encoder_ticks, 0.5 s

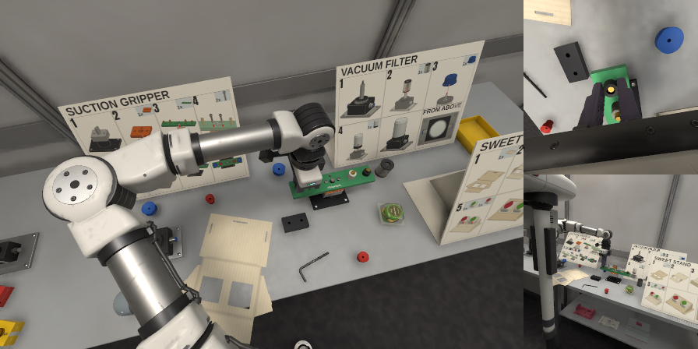R joints -33 104 88 120 77 86 4, 610 -191 107, -1 1 -100, 100 0 -1, 19. Torso joints 605. Base. Camera 354 -57 655, 49 -7 -87, -21 -98 -4
1667,3228,3045,3409,2919,3024,2097,19,605,0,0,2048

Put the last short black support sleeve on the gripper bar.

1668,3220,3059,3413,2934,3014,2094,29,605,0,0,2048
